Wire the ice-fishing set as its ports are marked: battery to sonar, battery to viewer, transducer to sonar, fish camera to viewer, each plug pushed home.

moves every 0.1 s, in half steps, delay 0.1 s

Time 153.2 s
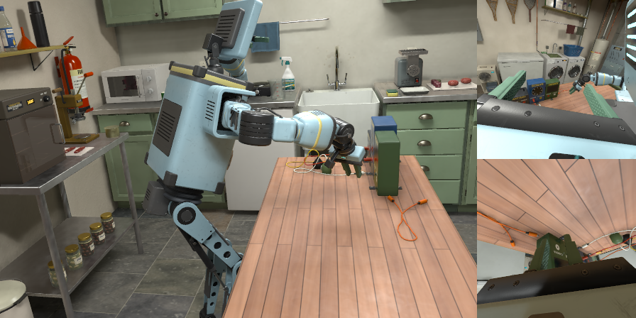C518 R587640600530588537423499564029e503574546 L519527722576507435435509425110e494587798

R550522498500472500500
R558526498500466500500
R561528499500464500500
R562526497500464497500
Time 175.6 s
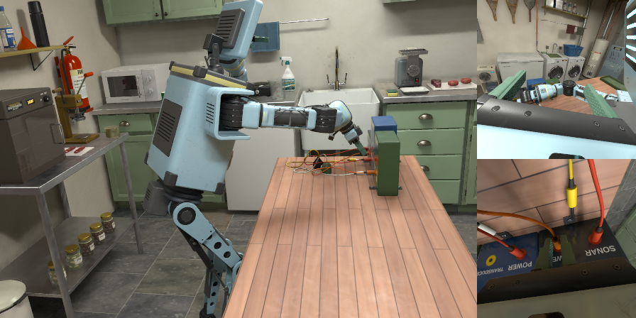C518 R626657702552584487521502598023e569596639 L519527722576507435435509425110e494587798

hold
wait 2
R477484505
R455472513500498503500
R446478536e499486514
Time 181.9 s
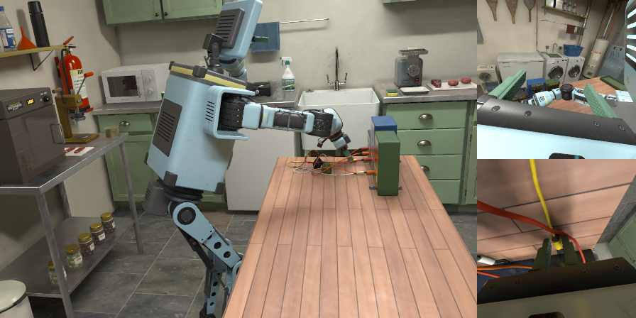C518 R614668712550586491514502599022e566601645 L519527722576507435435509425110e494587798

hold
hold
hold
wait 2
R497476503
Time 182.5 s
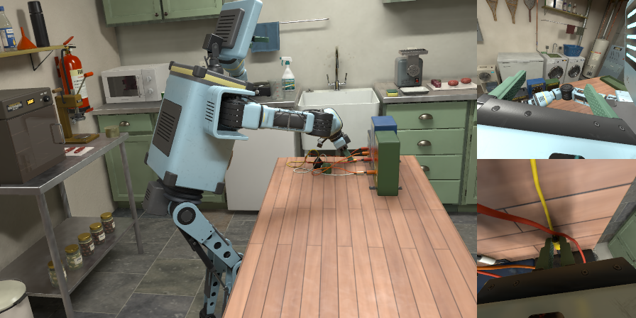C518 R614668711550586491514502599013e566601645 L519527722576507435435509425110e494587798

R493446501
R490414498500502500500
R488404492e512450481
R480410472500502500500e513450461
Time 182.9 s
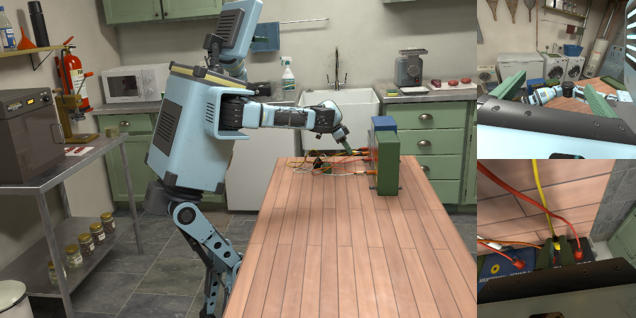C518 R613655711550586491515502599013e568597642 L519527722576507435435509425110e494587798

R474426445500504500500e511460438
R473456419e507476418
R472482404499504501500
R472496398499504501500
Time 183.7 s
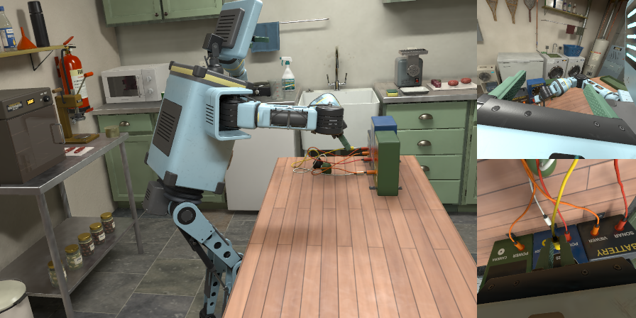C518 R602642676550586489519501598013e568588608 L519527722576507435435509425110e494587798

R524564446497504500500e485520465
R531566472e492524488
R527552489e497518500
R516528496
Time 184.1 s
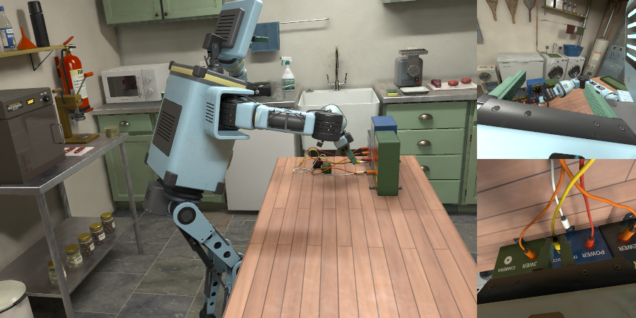C518 R607655666549586487521502598013e565592599 L519527722576507435435509425110e494587798

hold
hold
hold
R510498499
R520498498501500499500
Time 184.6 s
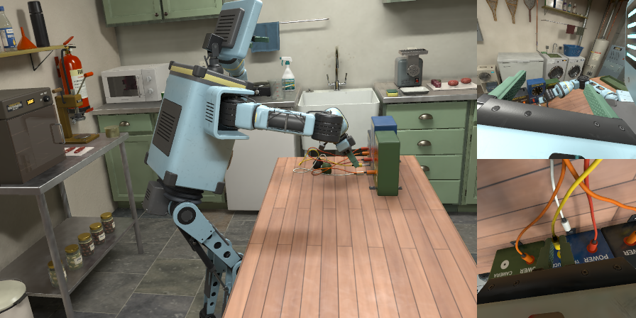C518 R608657666550586487521502598013e564593599 L519527722576507435435509425110e494587798

R520498498
R516500496
hold
R503500500
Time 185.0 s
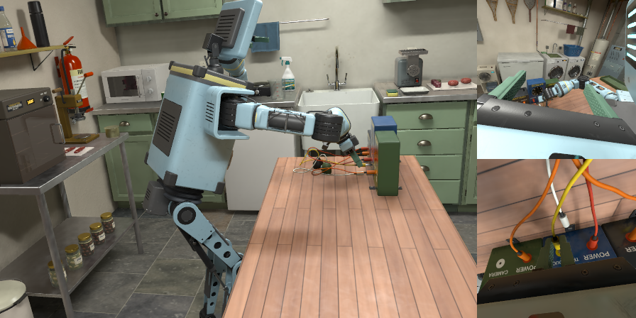C518 R612656666550586488521501598013e564593599 L519527722576507435435509425110e494587798

hold
hold
R510500499
R520500495499500499500
R523500495
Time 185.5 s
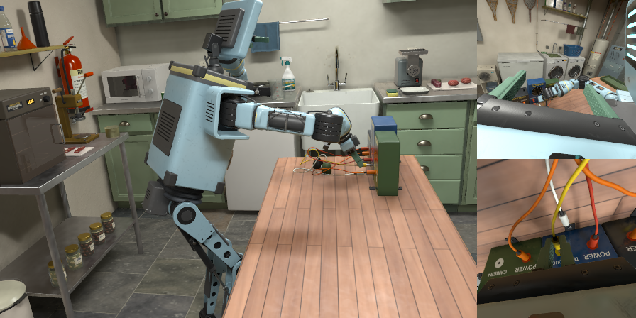C518 R613657665550586488521502598013e565593600 L519527722576507435435509425110e494587798

R527498494
R529498493500500497500
R533498492
R540498491
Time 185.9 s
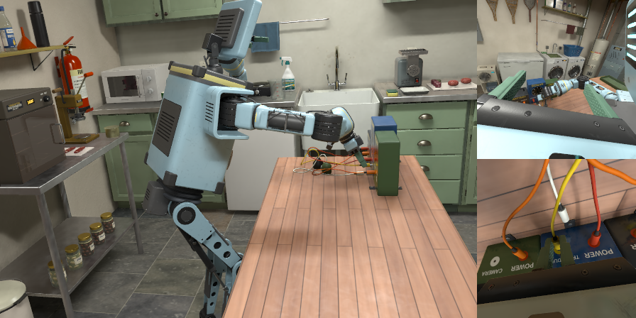C518 R616657665549586487521502598013e565593600 L518527722576507435435509425110e494587798

R539500492
R530498494499500493500
hold
hold
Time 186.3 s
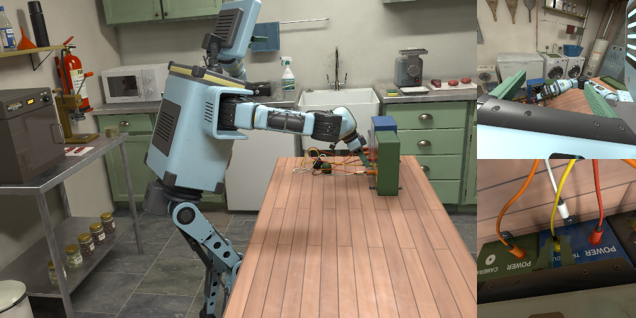C518 R619657664549586487521503598013e565593601 L518527722576507435435509425110e494587798

R516500496
R507500499
R500500500
R497500503
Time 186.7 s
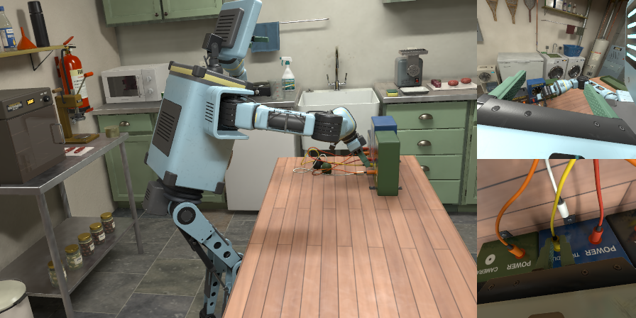C518 R619657664550585487521503598013e565593601 L519527722576507435435509425110e494587798

hold
R496500501
hold
hold
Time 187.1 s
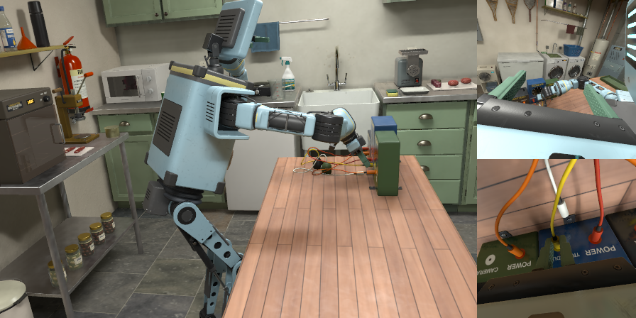C518 R619657664552584487521502598013e565594600 L519527722576508435435509425110e494587798

R496498501501500501517
hold
hold
R500502500
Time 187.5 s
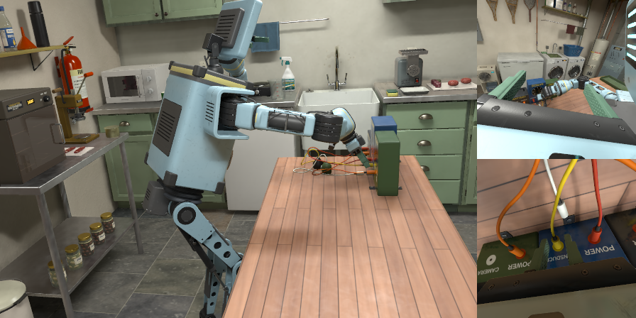C518 R618656664552585487521501598030e565593600 L519527722576507435435509425110e494587798

hold
hold
hold
R490476504e503484497
R478454509499496501492e503474494
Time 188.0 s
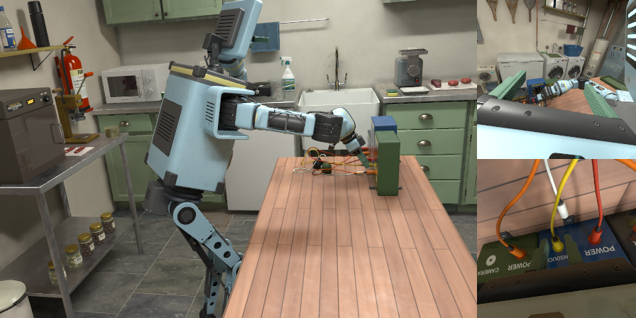C518 R618657664552585487521502598030e565594600 L519527722576507435435509425110e494587798

R478460520500486503500
R482480530501476504500
R484500533500472506500
R489506532500472506500
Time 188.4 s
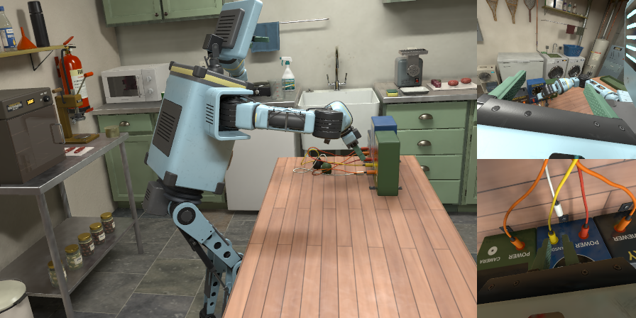C518 R614649668551586492512502599022e565590599 L519527722576507435435509425110e494587798

R490508528501476504500
R493506522501482504500
R495504513500490503500
R498502504500496500500
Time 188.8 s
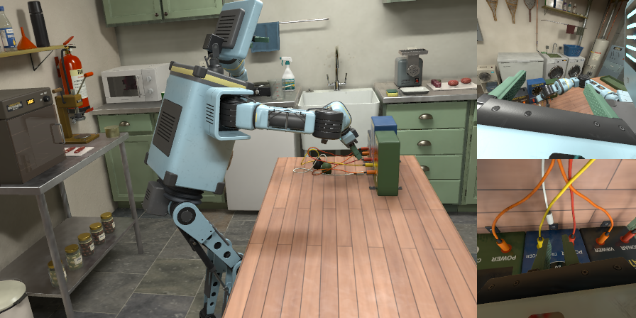C518 R612651674548588501494502600022e565590600 L519527722576507435435509425110e494587798

hold
hold
R501526501500504500500
R501550501500506500500
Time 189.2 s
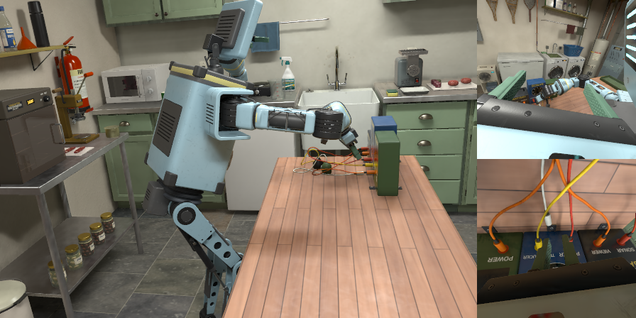C518 R611651675548588502492502600022e565590600 L519527722576507435435509425110e494587798

R499554493500506500500e498518504
R499542484e496510496
R499534482
R499534484
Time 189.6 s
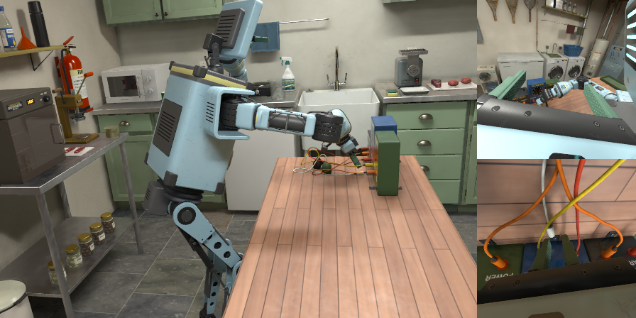C518 R611661673548588500496502600022e565594601 L519527722576507435435509425110e494587798

R499532493
R499532496
R499524496
hold
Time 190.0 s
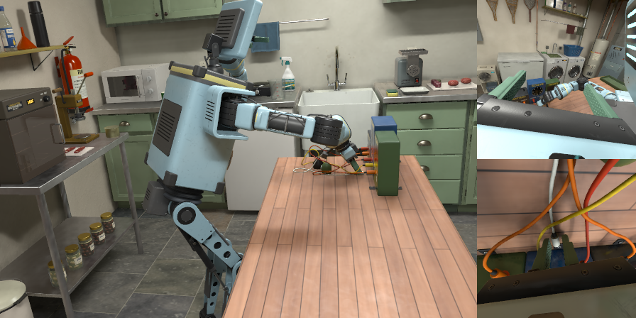C518 R611667672548587500496502600022e564597600 L519527723576507435435509425110e494587798

hold
hold
R501504499500500500478
hold
hold
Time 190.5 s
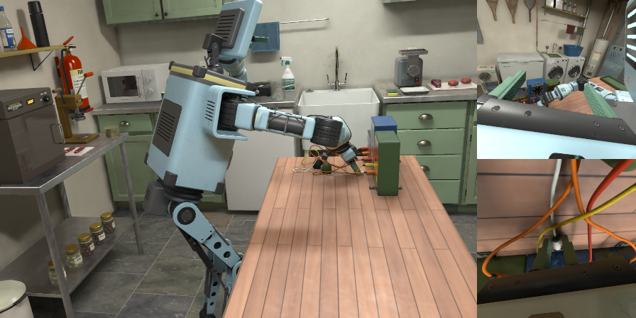C518 R611668672548587501495502600015e564597600 L519527722576507435435509425110e494587798

hold
hold
hold
R500490500501512501500
R500474500501522501500
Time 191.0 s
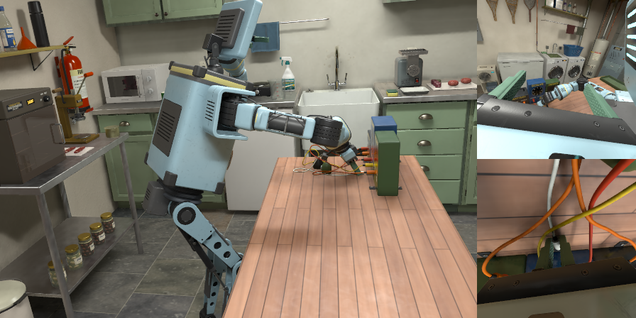C518 R611668671548588500496502600013e564597600 L519527722576507435435509425110e494587798

R500456506501530501500
R498448507500536500500
R500446506500538500500e514478530
R498448504501538501500
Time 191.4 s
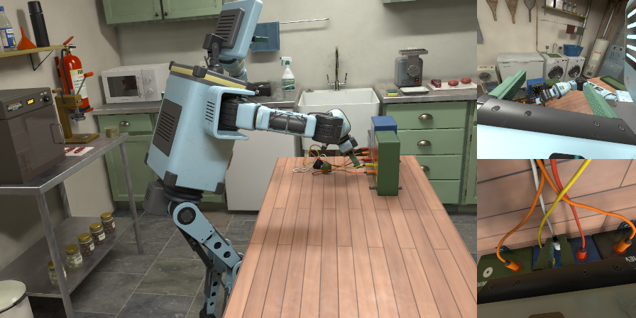C518 R611659672547588489520501598013e566596604 L519527722576507435435509425110e494587798

R497454500501538501500
R494460497500538500500
R493466493500538500500
R492472491500538500500
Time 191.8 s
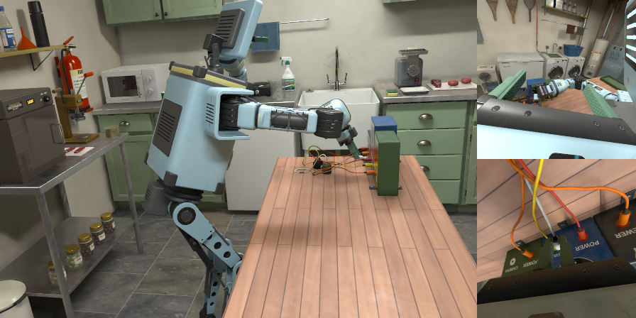C518 R610649672542588477547500588013e568592610 L519527722576507435435509425110e494587798

R491480484500538500500
R490486480500538500500
R487492474500538500500e500496500
R485496468501538501500e499496496
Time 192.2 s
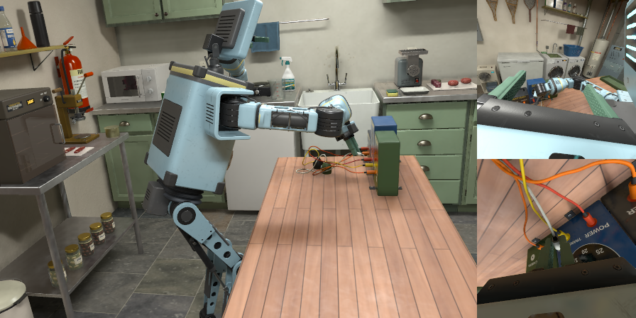C518 R608645669534588466570500571013e568592613 L519527722576507435435509425110e494587798

R482498454501538501500e497494481
R477502437500536500500e492486461
R471506418500524500500e485486436
R470508408500512500500e474492418
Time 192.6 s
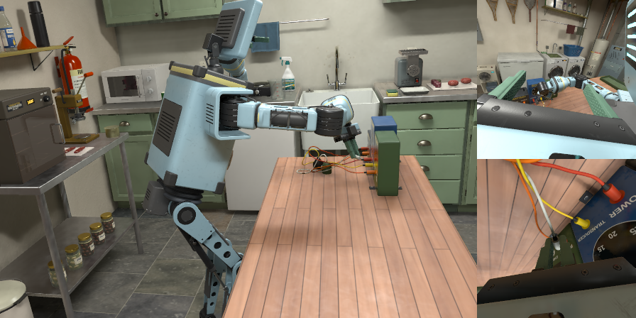C518 R604644657525588458587499550013e568590608 L519527722576507435435509425110e494587798

R474510415
R482504438
R490506468
R498502491
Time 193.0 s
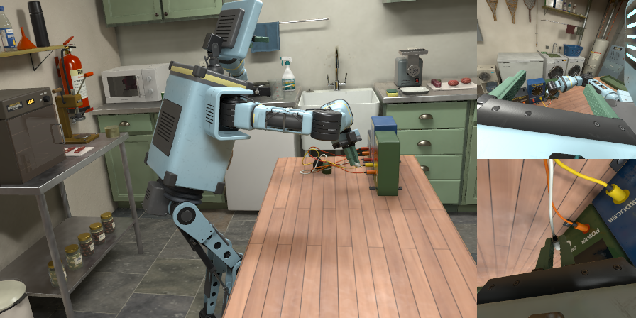C518 R599646641523588458588499547013e562589593 L519527722576507435435509425110e494587798

R500500500
hold
hold
R499504493500490500500
R499506484500480500500
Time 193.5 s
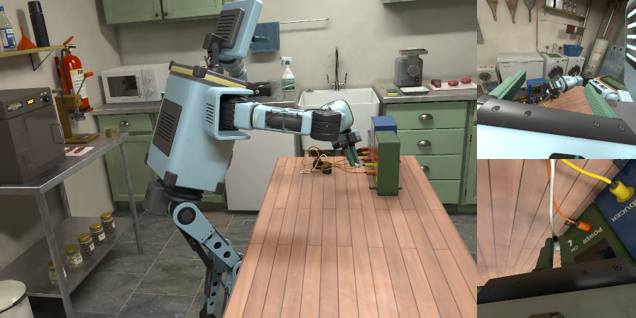C518 R599646641523588458588500547013e562589591 L519527722576507435435509425110e494587798

R498510477499472501500
R498512474499466501500
R497514473499462499500
R497512473499462499500
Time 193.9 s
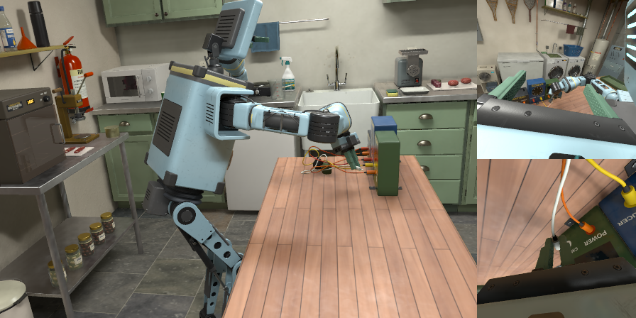C518 R599648637530588463577501564013e558589585 L519527722576507435435509425110e494587798

R500514476500464500500
R502514479500464500500
R504516483499462499500
R506516486497462500500
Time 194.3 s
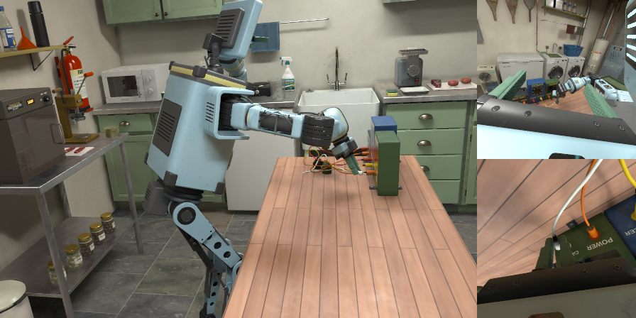C518 R599651631540588472556501583013e551588575 L519527722576507435435509425110e494587798

R508518488497464500500
R508516490499466499500
R507514493500470500500
R506510495500478500500
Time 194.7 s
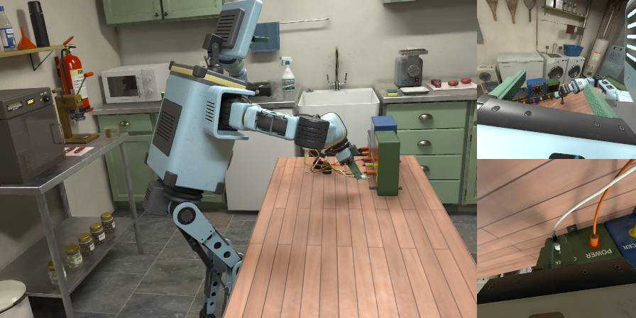C518 R600655629545587481535502594013e546588569 L519527722576507435435509425110e494587798

R503504497500488500500
hold
R500500500
hold
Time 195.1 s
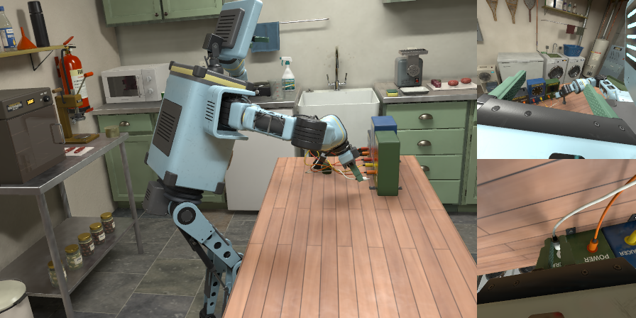C518 R601656628547587488521502598013e544588567 L519527722576507435435509425110e494587798

R504500499
R516500496500500497500e504496504
R526500496e506492503
R526500496
R522500494
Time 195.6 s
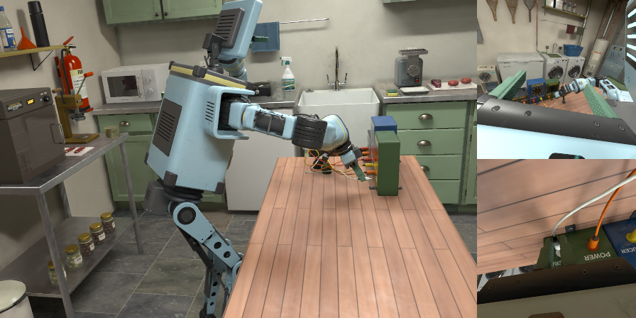C518 R604656628548587488521501598013e545587568 L519527722576507435435509425110e494587798

R517498495
R513500496
R509500498
hold
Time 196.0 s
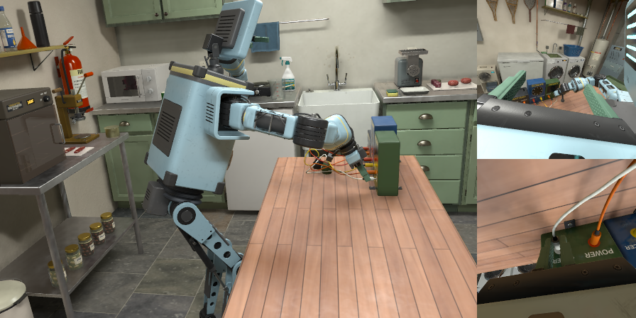C518 R608656627548587488521502598013e546587568 L519527722576507435435509425110e494587798

hold
R513500496
R520500495
R524500494499500496500
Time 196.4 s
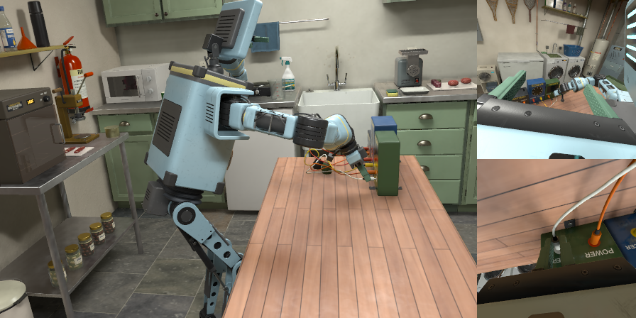C518 R608656627548587488521502598013e546587569 L519527722576507435435509425110e494587798

R526500493
R533500492
R533500492
R531500493499502493500
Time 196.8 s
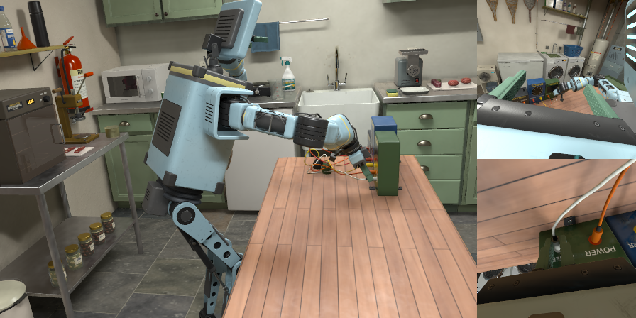C518 R610657626548587488521502598013e546587569 L518527722576507435435509425110e494587798

hold
R529500493
hold
R524500494
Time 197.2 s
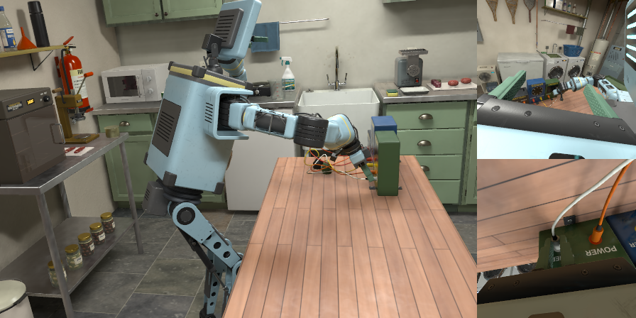C518 R611657626547587488521502598014e547587570 L518527722576507435435509425110e494587798

R517500495
R506500497
R501500499
R497500500
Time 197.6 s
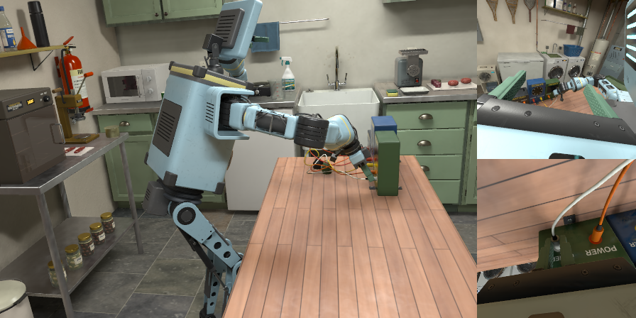C518 R611657626549586488521502598013e546587569 L519527722576507435435509424110e494587798

R496500501
hold
hold
R501500499
R509498498
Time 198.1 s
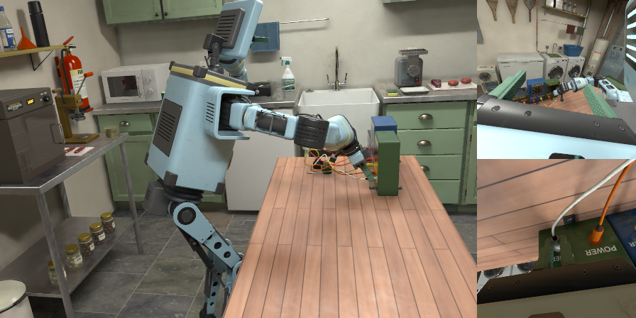C518 R611657626550586487522502598013e546587569 L519527722576508435435509425110e494587798

R514498495
R520500495
R526500493
R530500492
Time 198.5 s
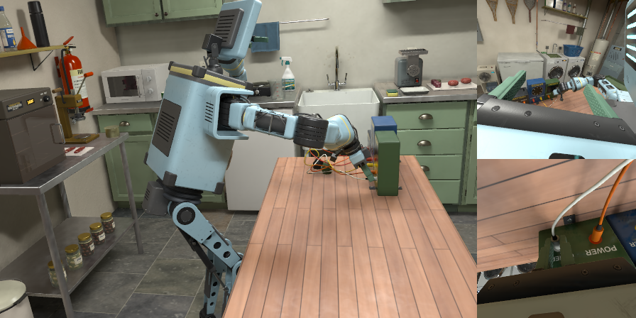C518 R611657626548587488521502598013e546587570 L518527722576507435435509425110e494587798

R532500490
R530498492
hold
hold
